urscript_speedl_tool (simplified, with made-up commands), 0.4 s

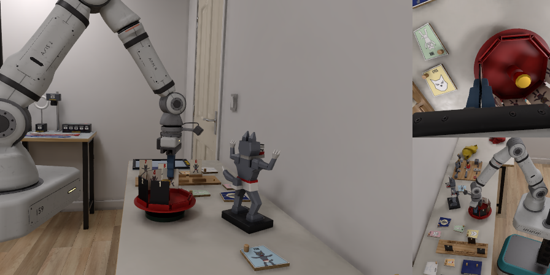R -104 241 912, 1 100 0, -8 0 -100, 2. Camera 351, 1 13 99, 100 -5 0

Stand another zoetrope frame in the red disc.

speedl(in_tool([-0.078, 0.017, 0.001, 0.00, -0.01, -1.11]), a=5)
rq_move(255)
